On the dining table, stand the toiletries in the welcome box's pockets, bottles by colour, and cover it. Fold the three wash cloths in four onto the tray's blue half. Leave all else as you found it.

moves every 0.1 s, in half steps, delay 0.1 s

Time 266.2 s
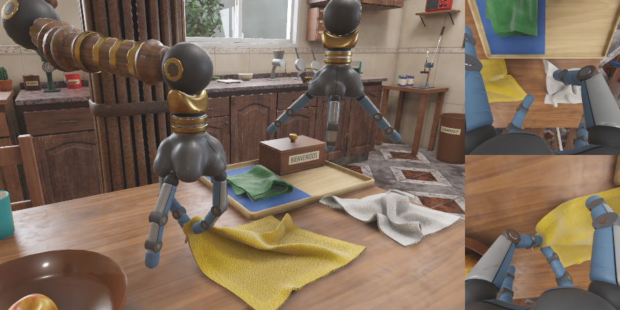C518 R482574382499600499590500456004t500486674i616500677m498509673r385500677e394482435 L561549441500600500527500596065t500543679i647500657m500458679r355500658e585443536

R464494480500484500500 L467504475
R467494483500486500500 L470502480
R474496487500490500500 L477502484
R481496493499492502500 L483502487
R488496497 L489500493
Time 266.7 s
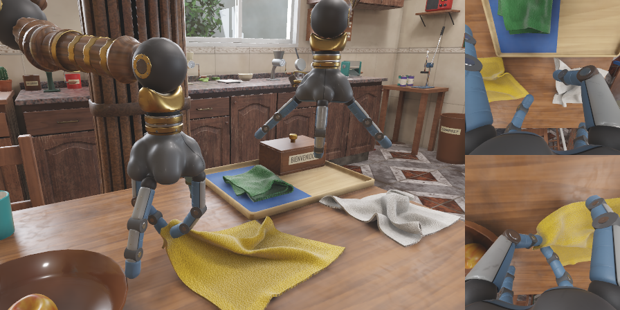C518 R473573376500600499595500469004t500486674i616500677m497509673r385500677e388483435 L553551434500600500527500596065t500543679i647500657m500458679r355500658e582445528

hold
hold
hold
hold
R496496501 L492500498
R493494502 L483502493
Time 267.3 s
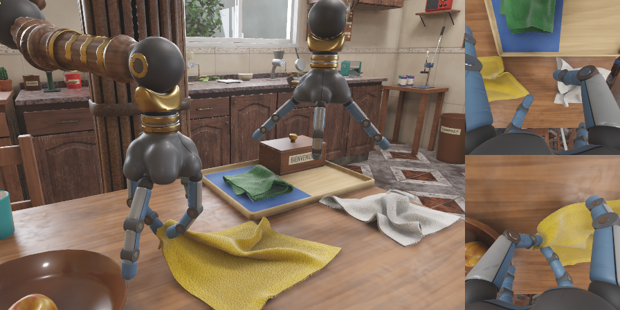C518 R472572376499600499596501471004t500486674i616500677m497509673r385500677e387482434 L551551433500600500527500596065t500543679i647500657m500458679r355500658e581446527

R488490505501500498500 L471506486
R486488507 L462508479
R484486506 L453512475e478510459
R481484507 L448514472e475510454
R477484508500498500500 L444514469e471514453
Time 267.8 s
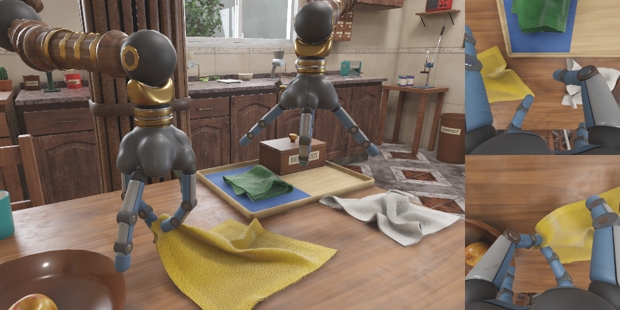C518 R469570377500600499596500471004t500486674i616500677m497509673r385500677e384484436 L542554427500600500527500596065t500543679i647500657m500458679r355500658e578448521

R477486510501496498500 L444514469e469516454
R474488512500492494500 L446514469e468516456
R472492511498488491500 L444514470e466514456
R470494513499486489500t500504499 L444514470e464514457
R470496513499486489500m503494497 L446512469498500501500e464512457
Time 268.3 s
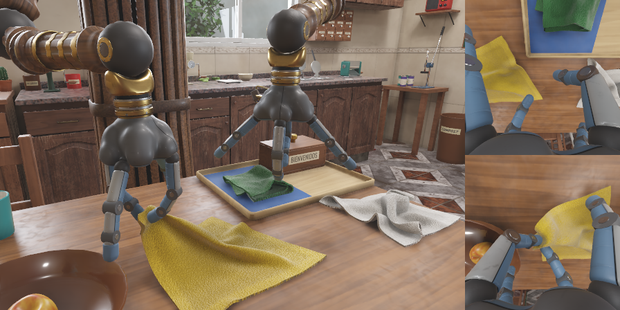C518 R463567380505600498597494478004t500486674i616500677m497509673r385500677e377488443 L527558418500600500527500596065t500543679i647500657m500458679r355500658e569452509

R472498513499486489500 L446514469e462512457
R472498513499486489500t500504498m503493496 L448514471e460510456
R474498514501486490500 L453512475
R478498511500488492500 L462510479
R485498508499492496500 L471508486
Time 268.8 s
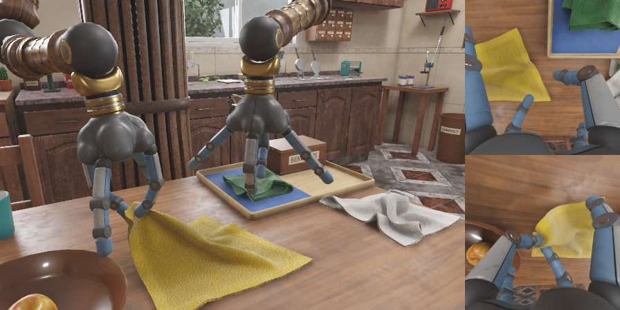C518 R456566382516599499598484491003t500487675i616500677m497510673r385500677e369492455 L513562410499600500527500596065t500543679i647500657m500458679r355500658e559455498

R490496506499496498500t500504498 L482504491
R495498505 L490500497
Rm503492496
hold
hold
